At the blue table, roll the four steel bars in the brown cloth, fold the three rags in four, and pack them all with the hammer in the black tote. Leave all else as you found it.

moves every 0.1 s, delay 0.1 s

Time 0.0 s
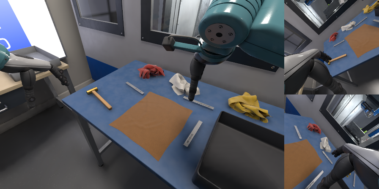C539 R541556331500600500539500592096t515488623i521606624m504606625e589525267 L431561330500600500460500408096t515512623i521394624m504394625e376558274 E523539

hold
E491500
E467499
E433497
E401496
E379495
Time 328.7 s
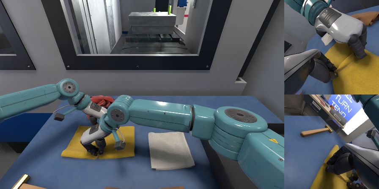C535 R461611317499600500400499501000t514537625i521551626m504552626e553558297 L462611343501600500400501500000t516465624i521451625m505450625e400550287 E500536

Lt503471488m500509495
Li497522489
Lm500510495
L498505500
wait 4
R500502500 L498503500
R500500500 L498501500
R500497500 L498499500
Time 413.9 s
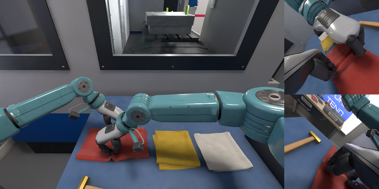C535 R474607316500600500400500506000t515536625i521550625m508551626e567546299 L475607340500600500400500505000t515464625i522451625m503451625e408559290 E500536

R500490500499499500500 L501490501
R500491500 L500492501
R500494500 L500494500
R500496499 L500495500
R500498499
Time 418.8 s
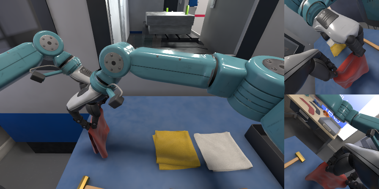C535 R463575315500600500400500500000t514536625i521550625m509551626e556531298 L463576340500600500400500500000t515464625i522451625m503451625e400545287 E500536

R508517498 L508516498
R514514499 L514514499
R519511499 L519511500
R523510499 L523510500
R524509500 L524509500e512501507
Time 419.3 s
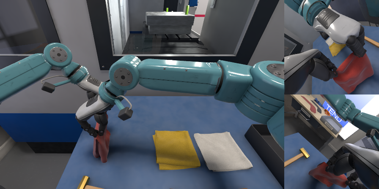C535 R470582314500600500400500500000t514536625i521550625m509551626e565534299 L470582339500600500400500500000t515464625i522451625m503451625e403548289 E500536

R523509500 L524509500e512500507
R523509500 L523509500
R522511500 L522511500
R521513500 L521512500500500499500
R520515500 L519515500
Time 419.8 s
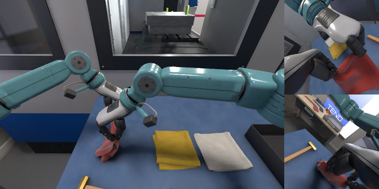C535 R482587314500600500400500500000t514536625i521550625m509551626e576538298 L482587339500600500400500500000t515464625i522451625m503451625e410550292 E500536

R519517500e517506496 L519517500
R518517500 L518517500
R518517500 L518516500
R518518500 L518518500
R517518500 L517519501
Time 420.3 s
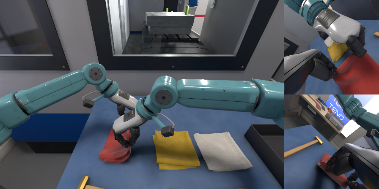C535 R492596315500600500400500500000t514536625i521550625m509551626e585542296 L492596339501600500400501500000t515464625i522451625m503451625e417555295 E500536

R517518500 L517518500
R517519500 L517518500
R517519500 L517518500
R516518500 L516518500
R513514500 L513515500
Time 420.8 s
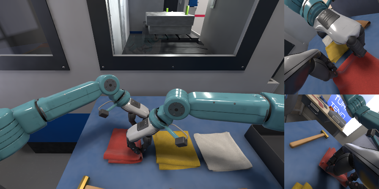C535 R501606314500600500400500500000t514536625i521550625m509551626e592548293 L501606339501600500400501500000t515464625i522451625m503451625e424560296 E500536

R510510500 L509511500
R505506500 L505506500
hold
hold
L500501500
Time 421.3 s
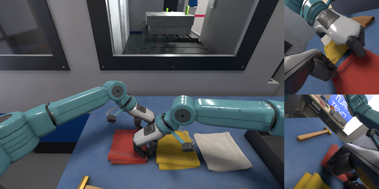C535 R504610315500600500400500500000t514536625i521550625m509551626e594550292 L505610339501600500400501500000t515464625i522451625m503451625e427561296 E500536

hold
Rt503522491i500492496m496495496 Lt502478491i498511495m501502498
Rt501502498i500508501m497507499 Lt501497497i499493499m501488500
Rt501488500i500518501m498515500 Lt500512500i500482501m501481501
Rt501485500i499517500m499513499 Lt500515500i500480500m500483500
Rt500486500i500515499m498514499 Lt500515501i499483500m500487500
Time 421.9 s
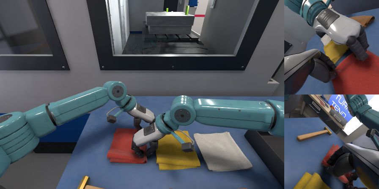C535 R504610314500600500400500500024t515526624i521567626m505564625e594550292 L505610339501600500400501500026t515474624i522433626m504433625e426561296 E500536

Rt500494500i500506499m499508499 Lt500506500i499493500m500494500
Rm499504500 Lm500498500
hold
Li500501500
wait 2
R502494500500501500500e502493500 L499495500
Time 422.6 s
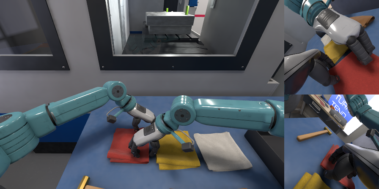C535 R504610314500600500400500500033t515523624i521571625m504570625e594550292 L505610339501600500400501500033t515477624i521430626m504429625e426561296 E500536

R502488499500502500500 L498488499e496490502
R502483498500505500500 L494481498500499501500
R503479497500508500500 L490477497500498501500
R503473496500511500500 L485473496500498500500
R502470495500513500500 L480468496500497500500
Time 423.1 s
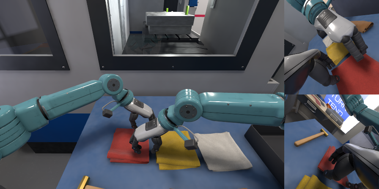C535 R506600313500600500401500512033t515523624i521571625m504570625e597543290 L500600338500600500400500498033t515477624i521430626m504429625e421555296 E500536

R501471493500515500500 L475469494499496500500
R500475492500517500500e505478496 L472473492499495500500
R499480491500518500500e502479497 L471477491498493500500
R498484490500518500500 L470480490498493500500
R497489489499519500500 L470484489497492499500
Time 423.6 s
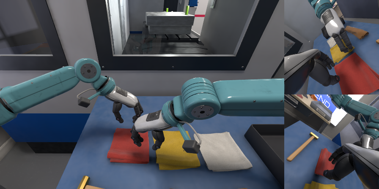C535 R506588309500600501409500541033t515523624i521571625m504570625e599532289 L486586334500600499401500487033t515477624i521430626m504429625e406549291 E500536

R496492488499519500500 L470486488497492499500
R496493488500518500500 L470488487497492499500e471493482
R496494488500518500500 L470489487497491499500e472492480
R496495488500518500500 L469490487497491499500
R496494488500518500500 L469490486497491499500
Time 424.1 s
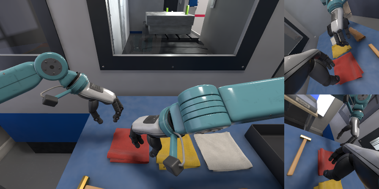C535 R504584303500600500428500569033t515523624i521571625m504570625e594528290 L470579327503600494404501471033t515477624i521430626m504429625e391546281 E500536

R496495488500519500500 L470490487496491499500
R496495488500519500500e477487506 L470490487496491499500
R496495488500518500500 L469490487497491499500
R496495488500518500500 L469489487497491499500
R496495487500518500500 L470490487497491499500
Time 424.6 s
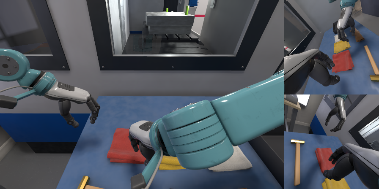C535 R502582297500600501455499589033t515523624i521571625m504570625e583523294 L454574320506599489410501456033t515477624i521430626m504429625e379544267 E500536

R496495488500518500500 L471490487497491499500
R497495489500516500500 L474491488497493499500
R497496491499513499500 L478492490497494500500
R498497494499509499500 L484495493498495500500
R498499496500507500500 L488496495499497500500
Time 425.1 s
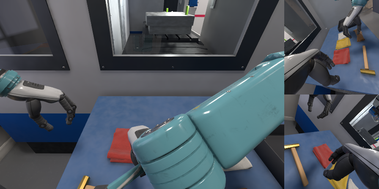C535 R500579291500600500480500598033t515523624i521571625m504570625e572519295 L441570314509599486417500444033t515477624i521430626m504429625e372543256 E500536

L494498498499498500500
R500500499
hold
L500500500
B500499500
B498492500
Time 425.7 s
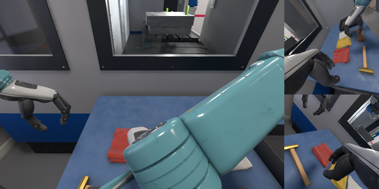C535 R500579291500600500483500599033t515523624i521571625m504570625e570519295 L439569313510598485418500443033t515477624i521430626m504429625e372542254 E500536

B494479500
B491465501
B488454501
B486447501
B485444500
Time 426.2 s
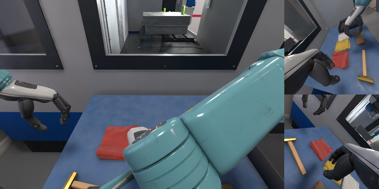C535 R500579291500600500483500599033t515523624i521571625m504570625e573519295 L439569313510598485418500443033t515477624i521430626m504429625e375542253 E500536

B486446500
B487452501
B490462501
B494475500
B497490500
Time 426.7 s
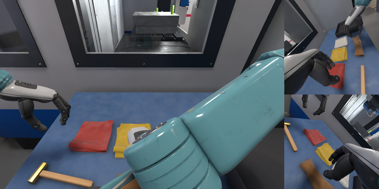C535 R500579291500600500483500598033t515523624i521571625m504570625e571519296 L439569313509599486418499443033t515477624i521430626m504429625e372542255 E500536

hold
hold
hold
hold
hold
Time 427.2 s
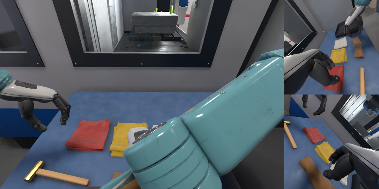C535 R500579291500600500483500599033t515523624i521571625m504570625e570519295 L439569313510598485418500443033t515477624i521430626m504429625e372542254 E500536

hold
R501503500500501500500t500495500i500505500m500506500
R502507500t500489500i500511500m500511500
R504511500500502500500t500486500i500514500m500514500
R505514500500503500500t500490500
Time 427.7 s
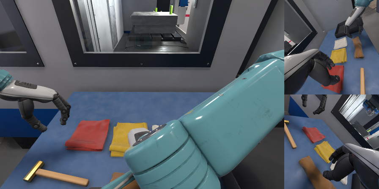C535 R500581291500600500484500599047t515516624i521578625m504578625e570521296 L439569313510598485418500443033t515477624i521430626m504429625e372542254 E500536

R506517500500504500500
R507520499500505500500
R507522500500505500500
R507522500500505500500
R506522500500504500500
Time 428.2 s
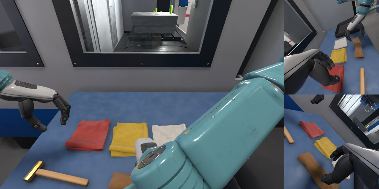C535 R504591291500600500492500600062t515509624i521585625m504585625e569527298 L439569313510598485418500443033t515477624i521430626m504429625e372542255 E500536

R505523499500504500500e497512503
R505523499500504500500
R504522500500504500500
R502519501
R501516500500502500500
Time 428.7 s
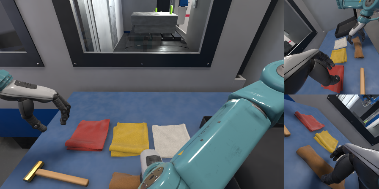C535 R506603290500600500499500600062t515508624i521585625m504585625e568535299 L439569313510598485418500443033t515477624i521430626m504429625e372542254 E500536

R500512500
R500509500
R500505500
hold
hold
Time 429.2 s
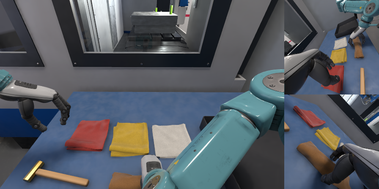C535 R506608290500600500500500600062t515508624i521585625m504585625e567538299 L439569313510598485418500443033t515477624i521430626m504429625e372542254 E500536

hold
R500503500
R500506500
R500507500
R500507500
R500507500e497501500
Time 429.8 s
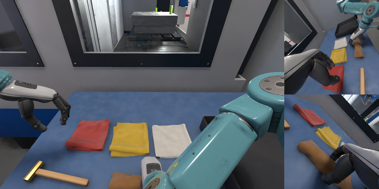C535 R506610290500600500500500600062t515508624i521585625m504585625e567540299 L439569313510598485418500443033t515477624i521430626m504429625e372542254 E500536

R500506500
R500504500
hold
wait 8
Rt500506500i500494500m501495500
hold
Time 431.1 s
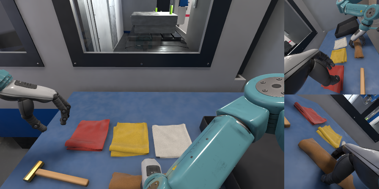C535 R506612290500600500500500600061t515509624i521585625m504585625e566540299 L439569313510598485418500443033t515477624i521430626m504429625e372542254 E500536

Rt500506500m500495500
Rt500504500i500495500m500495500
Rt500504500i500495500
Rt500504500m500496500
Rt500504500i500496500m500496500
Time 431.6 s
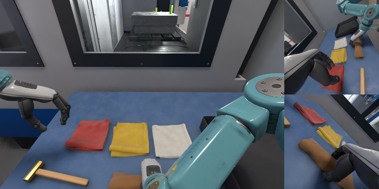C535 R506612290500600500500500600045t515516624i521576625m504577625e566540299 L439569313510598485418500443033t515477624i521430626m504429625e372542254 E500536

Rt500504500i500496500m500496500
Rt500504500i500496500m500496500
Rt500504500i500496500m500495500
Rt500504500i500496500m500495500
Rt500505500i500495500m500495500
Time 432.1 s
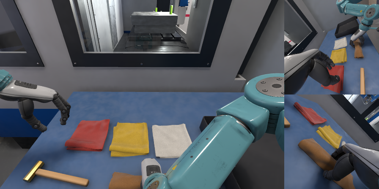C535 R506612290500600500500500600036t515521625i521572625m504572625e566540299 L439569313510598485418500443033t515477624i521430626m504429625e372542254 E500536

Rt500505500i500495500m500495500
Rt500505500i500495500m500494500
Rt500506500i500494500m500494500
Rt500502499i500493499m500493499
Ri500497499m500492499
Rt500510498i500493498m500496498
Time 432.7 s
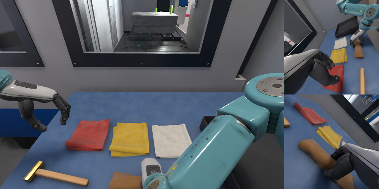C535 R506612291500600500500500600032t515521625i521569626m504567626e566540299 L439569313510598485418500443033t515477624i521430626m504429625e372542254 E500536

Rt501522495i500487497m500494497
Rt503533490i499481494m500490495
Rt503536488i499478493m500488495
hold
hold
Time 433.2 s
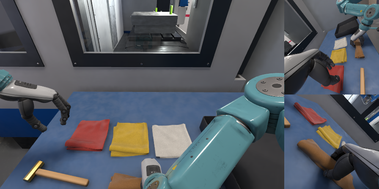C535 R506612290500600500500500600030t515522625i521567626m503567626e566540299 L439569313510598485418500443033t515477624i521430626m504429625e372542254 E500536

hold
hold
hold
R501499500
R501496501
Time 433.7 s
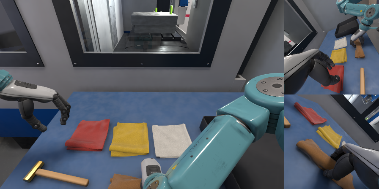C535 R506612290500600500500500600030t515522625i521567626m503567626e566540299 L439569313510598485418500443033t515477624i521430626m504429625e372542255 E500536

R500495501501501499500
R500495501
R500495500501500500500i499479493
hold
Rm501487496
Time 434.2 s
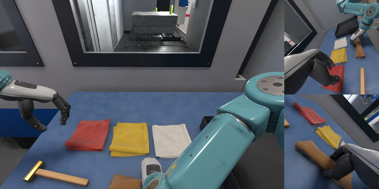C535 R507611290501600500501500600029t515523625i522566626m503567625e566539299 L439569313510598485418500443033t515477624i521430626m504429625e372542254 E500536

Rt503536488
Rt503536487
Ri498479492
Rt503536487m501487495
hold
R500500500t503531489i500481493
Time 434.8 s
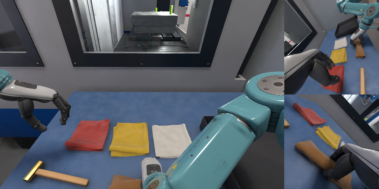C535 R507610290501600500501500600022t515527624i520564625m504565625e566538299 L439569313510598485418500443033t515477624i521430626m504429625e372542255 E500536

Rt504531488i500481493
hold
hold
hold
Rt503531488
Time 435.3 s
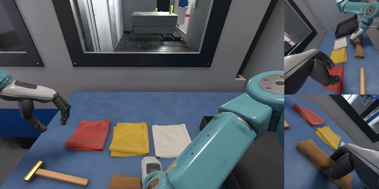C535 R507610291501600500501500600021t515528624i521564625m505565625e566538299 L439569313510598485418500443033t515477624i521430626m504429625e372542255 E500536

Ri499480493m500489496
hold
hold
Rt503532488
Rm500489496
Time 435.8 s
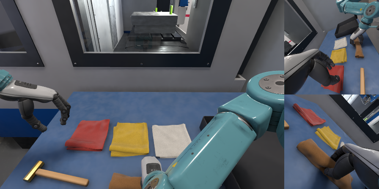C535 R507610291500600500501500600021t515528624i520564625m504564625e566538299 L439569313510598485418500443033t515477624i521430626m504429625e372542255 E500536

hold
Rm501488496
hold
hold
Ri501479492
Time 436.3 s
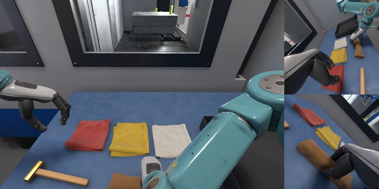C535 R507610291500600500501500600021t515528625i520564625m505564626e566538299 L439569313510598485418500443033t515477624i521430626m504429625e372542255 E500536

hold
hold
Rt503533487
hold
hold
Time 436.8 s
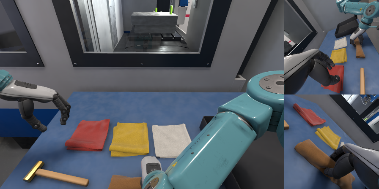C535 R507610291501600500501500600020t515528625i523563625m505563625e566538299 L439569313510598485418500443033t515477624i521430626m504429625e372542255 E500536

hold
R500499500m500488495
R500496500
R500495500t504529490i497484494m500490496
R500493500500500501500t504524492i497487495m499492497
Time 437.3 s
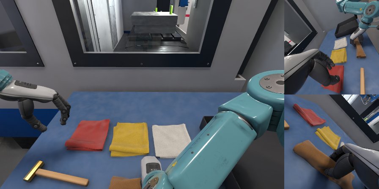C535 R506609290501600500501500600018t513529625i523561625m505562625e566538299 L439569313510598485418500443033t515477624i521430626m504429625e372542254 E500536

R500493500t503519495i498490497m499494498
R499492500i499489497m500493498
R499494500t503521494i500488497
Rt503522493i500486496m501493497
Rt504524492i499485495m500492497
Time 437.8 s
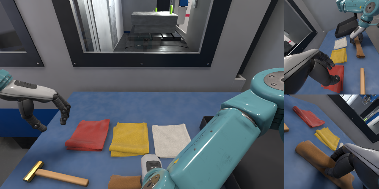C535 R506607290500600500501500600017t514530625i521562626m504561626e567537299 L439569313510598485418500443033t515477624i521430626m504429625e372542254 E500536

Rt504524492m500492497
Rt504525491i499485495m500492497
Rt504526491m500492497
Rt504527490i500484494
Rt504528489i499483493m500491496
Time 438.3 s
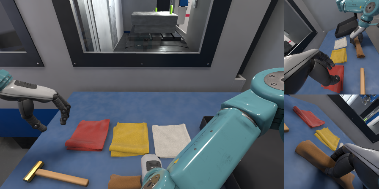C535 R506607291500600500501500600015t514530625i521561625m504560625e567537299 L439569313510598485418500443033t515477624i521430626m504429625e372542254 E500536

Rt504529489
Rt504530488i498482493
Rt504531488m501490496
Rt505531487i499482493
Rt505532487i499481493
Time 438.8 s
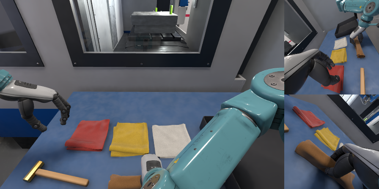C535 R506607291500600500501500600014t514531625i521560625m504560625e567537299 L439569313510598485418500443033t515477624i521430626m504429625e372542254 E500536

hold
hold
Ri499481492
Rm500490496
hold
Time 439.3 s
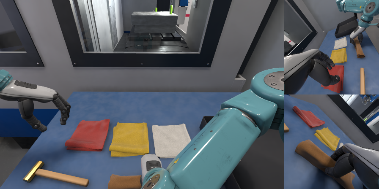C535 R506607291500600500501500600013t514531625i522559625m505559625e567537299 L439569313510598485418500443033t515477624i521430626m504429625e372542254 E500536

hold
hold
hold
Ri497483493
hold
